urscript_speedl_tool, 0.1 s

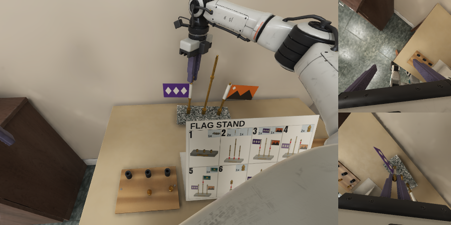R 99 354 547, 0 100 0, 73 0 69, 15. L -351 231 106, 0 100 1, 66 -1 75, 128. Base. Head -28 46. Camera 602, 0 72 69, 100 0 0

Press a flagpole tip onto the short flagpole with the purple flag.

speedl(in_tool([0.001, 0.000, 0.023, 0.00, 0.00, 0.00]), a=5) # right
rq_move(255) # right
speedl(in_tool([0.000, 0.000, 0.000, 0.00, 0.00, 0.00]), a=5) # left
rq_move(0) # left
set_base([0.000, 0.000, 0.00])
set_head([0.00, 0.00])
